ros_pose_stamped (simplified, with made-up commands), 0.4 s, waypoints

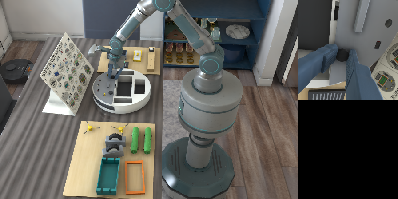R 568 -116 839, 21 -2 -98, 97 -9 21, 22. Base. Camera 337 1475 2103, 0 -74 -67, -100 -2 2
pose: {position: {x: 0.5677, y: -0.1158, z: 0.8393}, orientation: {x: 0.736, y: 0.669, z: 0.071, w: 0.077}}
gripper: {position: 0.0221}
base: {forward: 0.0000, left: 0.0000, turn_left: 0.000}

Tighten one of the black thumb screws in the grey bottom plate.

pose: {position: {x: 0.5638, y: -0.1208, z: 0.8387}, orientation: {x: 0.918, y: 0.382, z: 0.043, w: 0.096}}
gripper: {position: 0.0125}
